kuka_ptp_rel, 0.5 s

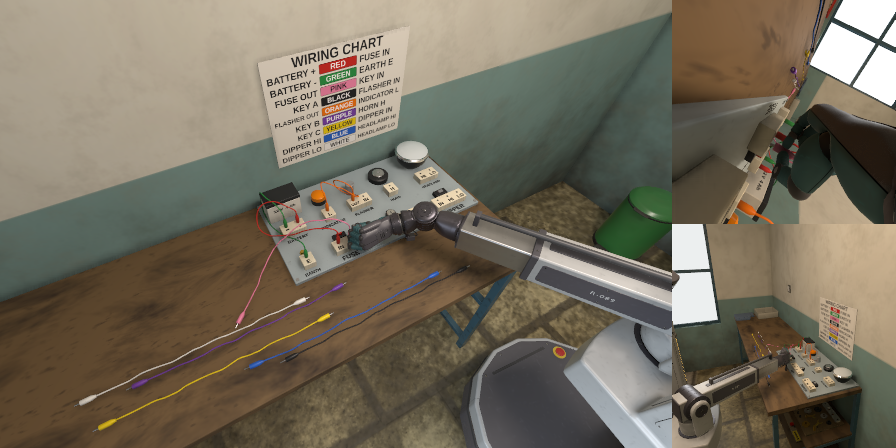R joints -35 86 147 69 -38 -158, 656 553 59, 80 52 -30, -56 83 -5, 0, tips 17 37 105, 19 56 103, 7 32 70, -8 29 64, -17 30 57. Torso joints 479. Base. Camera 80 807 841, 61 -23 -76, -39 -92 -3

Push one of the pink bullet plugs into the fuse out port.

SET_thumb({thumb_x -3.0, thumb_y -13.1, thumb_z 7.0})
SET_index({index_x -2.9, index_y 12.2, index_z 8.2})
SET_ring({ring_x 0.5, ring_y 0.1, ring_z -0.2})
